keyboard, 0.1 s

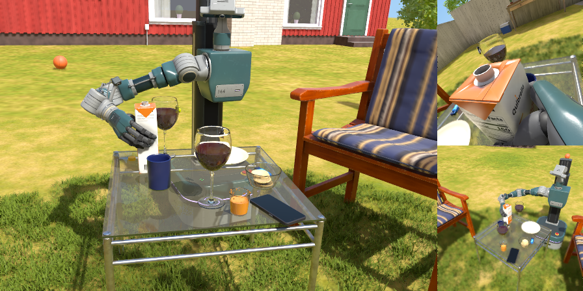R -211 395 1236, 83 52 20, 24 0 -97, 63, tips 15 7 124, 22 85 126, 4 86 125, -12 86 122, -27 84 109. Camera 973, 1 33 95, 100 -3 0

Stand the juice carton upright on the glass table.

> z2 thumb -1 -2 0 index 0 2 0 middle 0 2 0
